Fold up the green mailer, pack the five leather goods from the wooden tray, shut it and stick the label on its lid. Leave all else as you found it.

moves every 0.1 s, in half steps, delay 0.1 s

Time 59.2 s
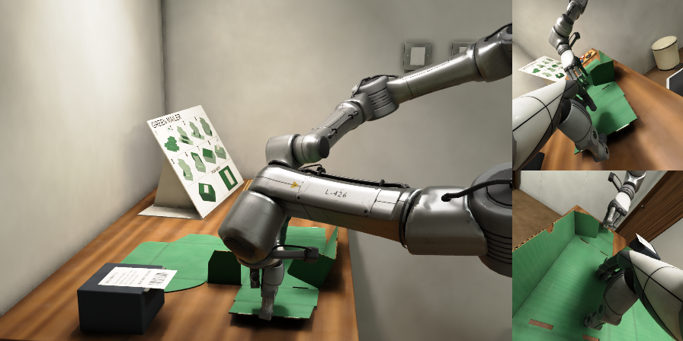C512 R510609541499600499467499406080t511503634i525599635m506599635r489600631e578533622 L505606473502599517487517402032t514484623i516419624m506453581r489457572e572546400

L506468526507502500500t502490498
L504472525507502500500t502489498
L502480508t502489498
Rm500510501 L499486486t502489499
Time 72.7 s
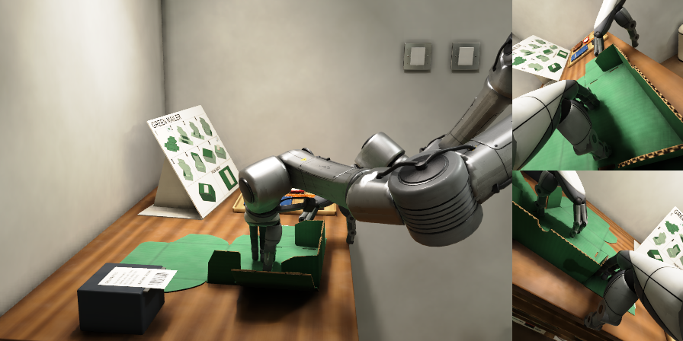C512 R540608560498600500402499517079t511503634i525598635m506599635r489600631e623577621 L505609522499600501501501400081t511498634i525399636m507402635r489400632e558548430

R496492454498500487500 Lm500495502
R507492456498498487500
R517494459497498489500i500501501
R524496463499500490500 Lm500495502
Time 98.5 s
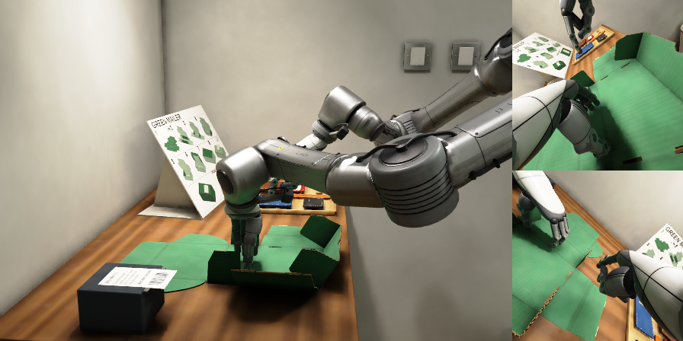C512 R526585574507600506401507512000t527586601i531619631m506543570r489541563e605558631 L498605523499600499500499400076t511494634i525401635m506403637r489400632e554543434

R529506554508504491500 L536530490
R511502518 L513528498m500499500
L504522498
Lm500497501
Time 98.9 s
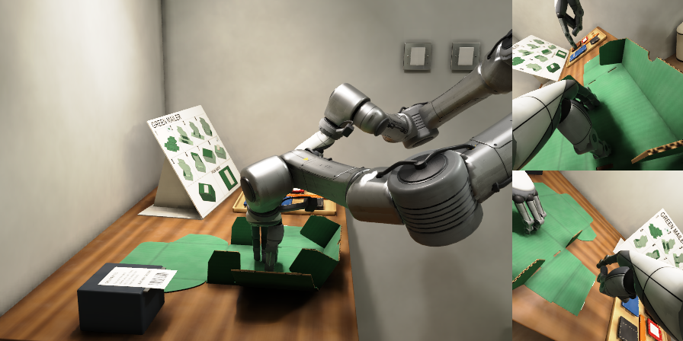C512 R533586586514599510402512516000t527586601i531619631m506543570r489541563e611554639 L506609522499600500500500400079t511497634i525401635m506403634r489400632e558547429

Li500500501m500496501
Li500500501
hold
Rt498492509i498499501m500501500 Lm501495501
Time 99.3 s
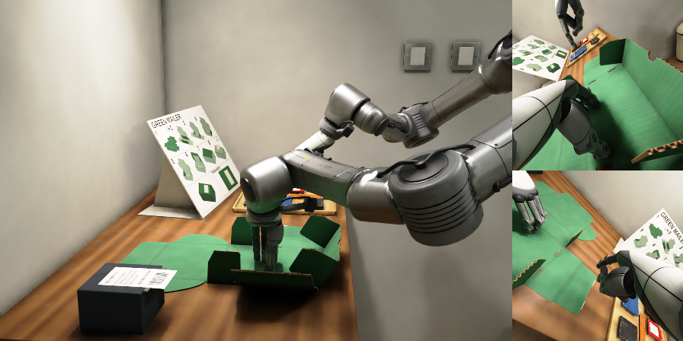C512 R533586586514599510402512516000t527586601i531619631m506543570r489541563e611554638 L506609522499600500500500400079t511497634i525401636m506403635r489400632e558547429

Rt493472525i493497502m501501503r500500501
Rt486432534i490495502m501501504r500501504 Lt500501500m501495502
Rt485422523i491494502m501502507r500502507 Lm501494502
Rt489435505i492496501m501502506r500502506
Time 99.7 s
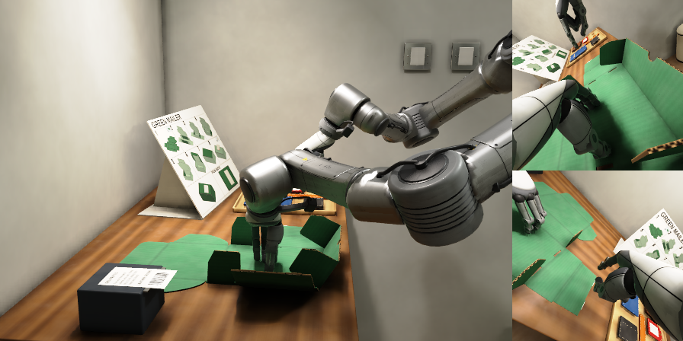C512 R533586586514599510402512516008t520556628i524616633m506544572r489541565e611554638 L506609522499600501500501400079t511497634i525401636m506403635r489400632e558547429

R500500500t495465496m500502505r500502504
Ri498499500m500502504 Lt500502499m500493501
Li500500499
Rm500501501 Lm500492501
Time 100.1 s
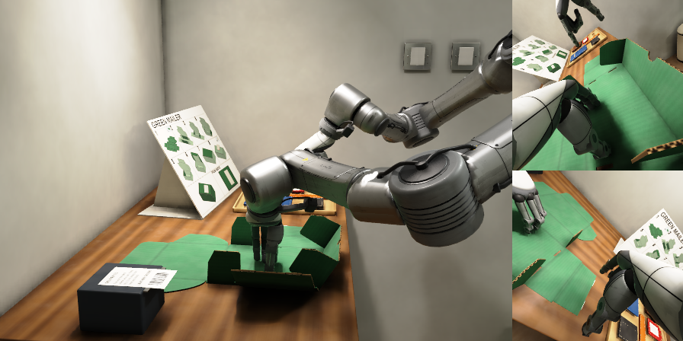C512 R533586586514599510402512516071t509491633i516612634m507546579r489544571e611554638 L506609522499600501500501400079t511497634i525401636m507403635r489400632e558547429

hold
Lm500492502
Lm500491502
R498500499500494500500t501505501i500493501 Lt500501500
R496506502496474502500t501508501i500489501 Lt500501501
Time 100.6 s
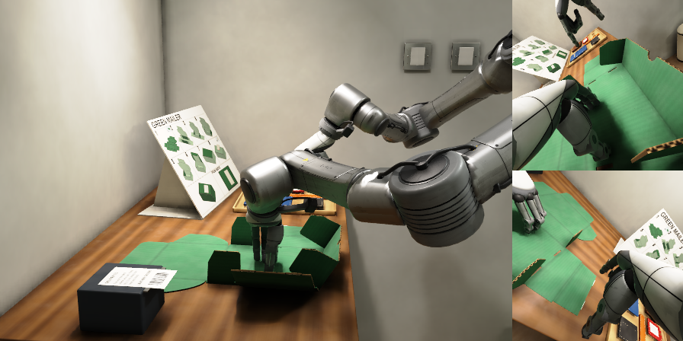C512 R533586586514599510402512516073t509490633i516612634m507547580r489544571e611554638 L506609522499600501500501400079t511497633i525401635m506403635r489400632e558548429

R493512505493454505500t502510501i500488501 Lm500490502
R492514509490446506500t502510500i500490500
R492514509487444506500t502510498i500490496 Lt500502500m500490502
R491512508487446506500t502510495i500490493 Lm500489502
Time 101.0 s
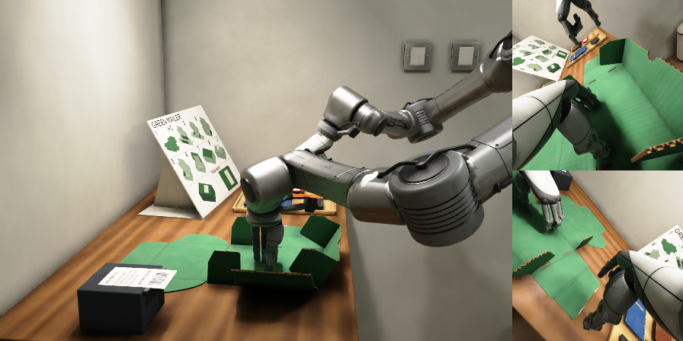C512 R531588586509599510401510487054t511502634i517597635m507547580r489544571e616551644 L506609522499600501500501400079t511496634i525401635m506402635r489400632e558547429

R491512508487446506500t503510492i500490490 Lt500503500
R491514508489444507500t503510491i500496495
R491514508489444507500t501504495i500496496 Lm500488502
R491514508487446506500t501503497i500497498
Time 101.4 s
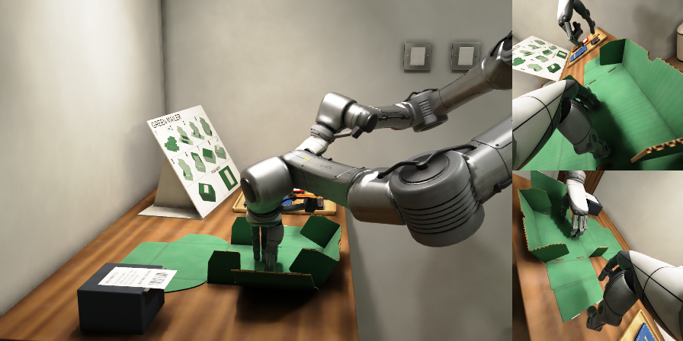C512 R529591588502600504415503448033t514516626i517584626m507547580r489544571e621544650 L506609522499600501500501400078t511496634i525401635m506402635r489400632e558547429

R491512508487446506500 Lm500487502
R489512507488444505500
R488514509490444506500t499501502i500497499 Lm500486501
R488514509490446506500t500506501i501493498m500500497r500500497 Lt499504499
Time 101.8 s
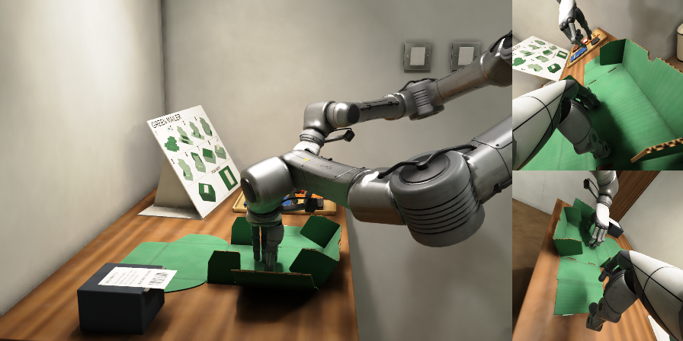C512 R527594589497600496443495418029t514519623i517582624m507547580r489544571e618536653 L506609522499600501500501400079t511496634i525401635m506402636r489400632e558548429

R491520508488448505500t500501499i500501500m499500500r500499500
R493546508491462504500m500500501r500500501 Lm500485501
R497572510495478501500
R499576509498490499500 Lt500502500
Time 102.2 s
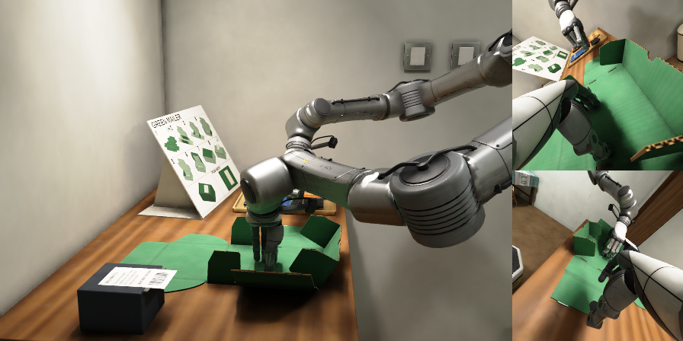C512 R525600591496599487476486404027t515521623i517580623m506547580r489543571e611539648 L506609521499600502500502400081t511498633i525401635m507402635r489400632e558548429

R501562503 Lm500485501
R500534493 Lt500501500
R496510486502500501500
R498504483 Lm500484500
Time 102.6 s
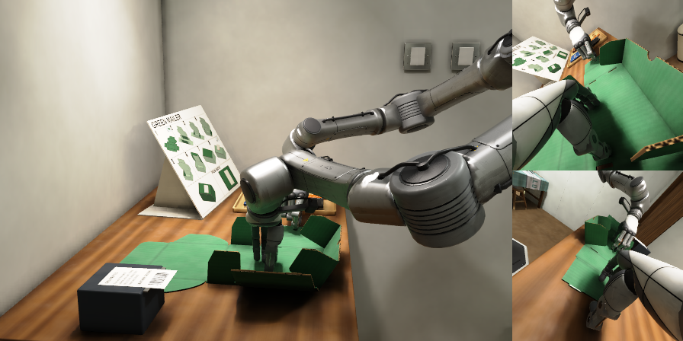C512 R525612592497599486480485403028t515520621i517582623m507547580r489544572e610545644 L506609521499600501500501400081t511498634i525401635m507402635r489400632e558548429

R498504483 Lt500501500
R497504485
R498504487
Rt500501502 Lt500500501m500490501
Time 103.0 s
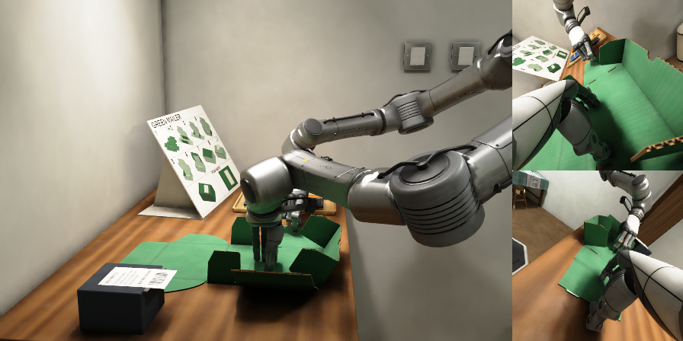C512 R524612589497599487480486403029t515519621i517582623m507547580r489544572e609545643 L506609522499600501500501400083t511499634i525401635m507397635r489400632e558548429

R500504493t500503502
R499500495 Lt500499500m500491501
R499494495t501504501 Lm500492502
R500486496496500500500t501505501
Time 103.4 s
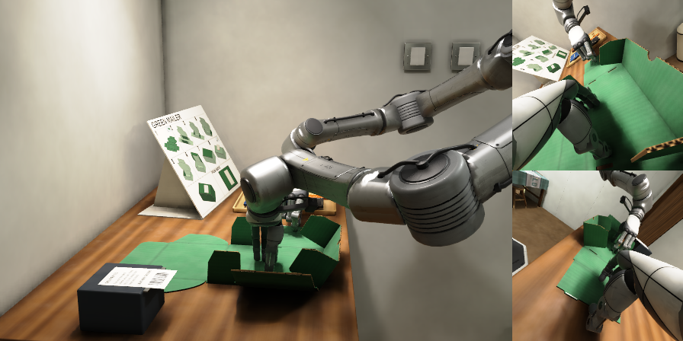C512 R524612588497599487480487403031t514517622i517582623m507547580r489544572e608545643 L506609522499600501500501400083t511498634i525401635m507397635r489400632e558547429

R500478496493500500500t501506500 Lm500493502
R498468492492500502500t501507499 Lt500498501m500494502
R498464487t501508499
R497464482495500501500t502509498 Lt500497500m500495501
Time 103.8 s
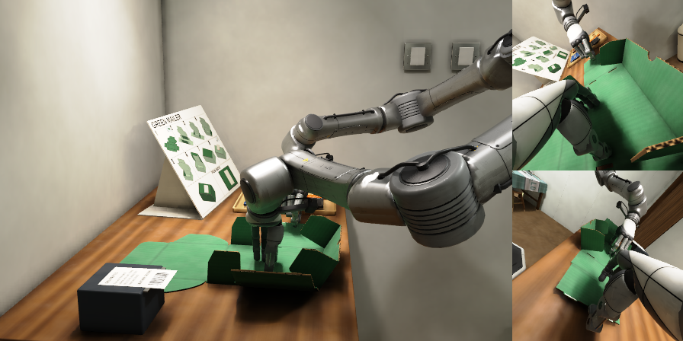C512 R524608588496599483480483404032t514516624i517582623m507547580r489544572e609545644 L506609522499600502500502400083t510499634i525401635m507398636r489400632e558548429

R495466476493500500500
R495468472493500500500t502511498 Lt501496500m500495501
R496472475495498501500t502512498 Lm500496501
R500482493495498501500t502513498 Lt501495501
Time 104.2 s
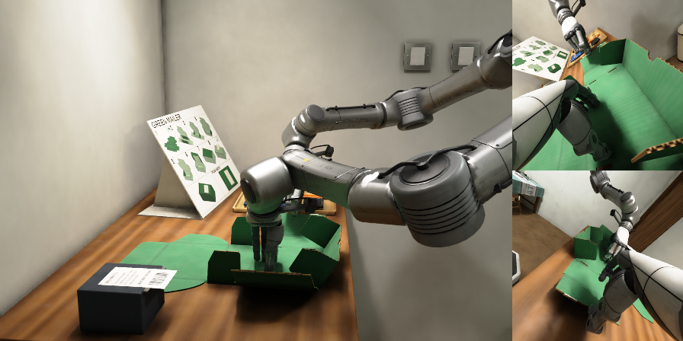C512 R524600585495598480480479404033t514515623i517582623m507547580r489544572e609543645 L506609522499600501500501400084t510499633i525401635m507398635r489400632e558548429

R503488515t502513498 Lm500497502
R508486535e508484514 Lt501494501
R508484542t500497501 Lt501494500m499499502
R506490526t499493501
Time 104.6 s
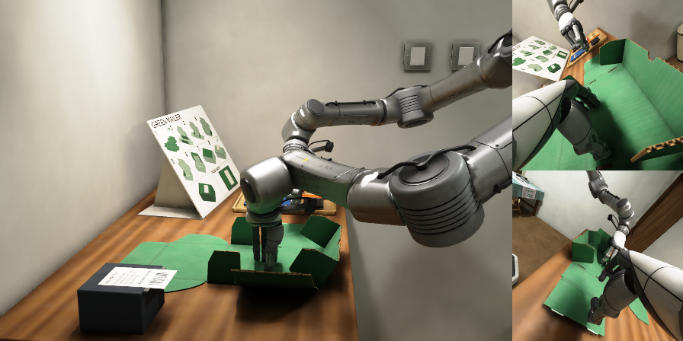C512 R524597587495597478481477405020t516528621i517582623m507547580r489544572e611541647 L506609522499600501500501400083t511498634i525401635m507397635r489400632e558548429

R502496508t499493501 Lm499500501
Lm500501502
Lt501494501
R502500501502508497500 Lm500502502
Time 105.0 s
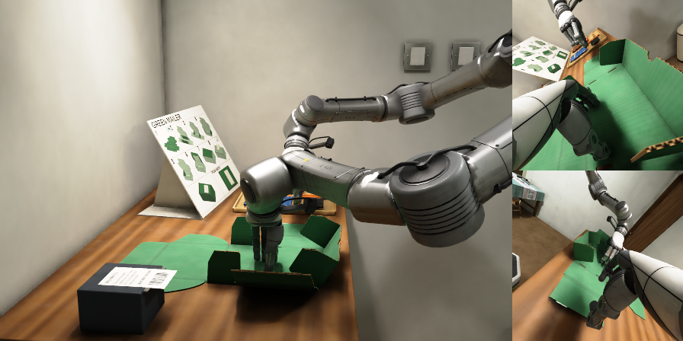C512 R525596591495597477481477405027t515521622i517582623m507547580r489544572e612539648 L506609522499600501500501400083t511498633i525401635m506398635r489400632e558548429

R515498511501536487500
R528494519500566477500 Lm500503502
R535494523500578472500 Lt501493501
R535494523500580472500
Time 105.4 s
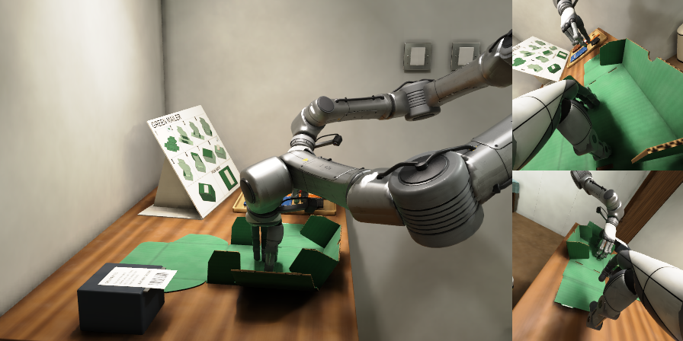C512 R528595593499598479455481413028t515520622i517582623m507547580r489544572e619537653 L506609522499600501500501400082t511498634i525401635m507398635r489400632e558548429

R535494520499580474500 Lm500503501
R534492517499580474500 Lm500504501
R534492517500580472500e554522506
R535494520500582472500e543532497 Lt501493500m500505501
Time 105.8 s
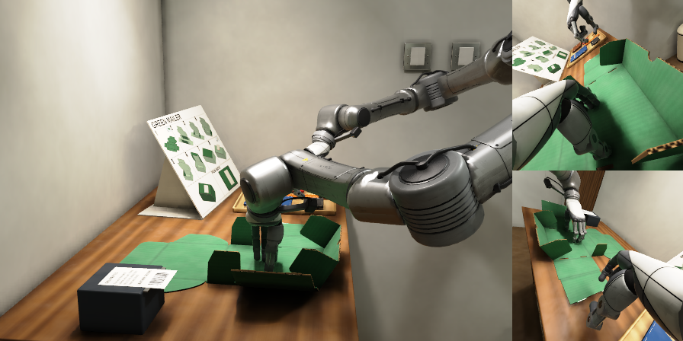C512 R535594598507597477411495454028t515520622i517582623m507547580r489544572e632532659 L506609522499600501500501400082t511498634i525401635m506399635r489400632e558548429

R534496522502582473500e531530495 Lt501492500
R530496520502572476500e517524494
R518496513502544485500e506516494 Lm500506502
hold
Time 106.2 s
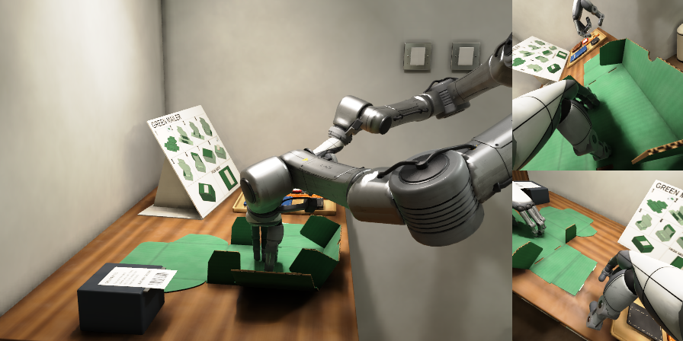C512 R543593603511595472402514510028t515520622i517582623m507547580r489544572e640537659 L506609522499600501500501400082t511498634i525401635m506399635r489400632e558548429

R501500498
Lt501493501m500507502
Lm500507501
hold
Lm500507501
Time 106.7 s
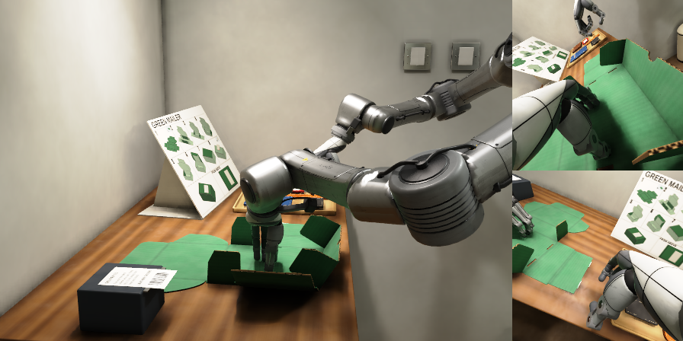C512 R544592604511595471403517517028t515520622i517582623m507547580r489544572e640538659 L506609522499600501500501400081t511497634i525401635m506399635r489400632e558547429

R500498496
Lm500507501
Lm500508501
hold
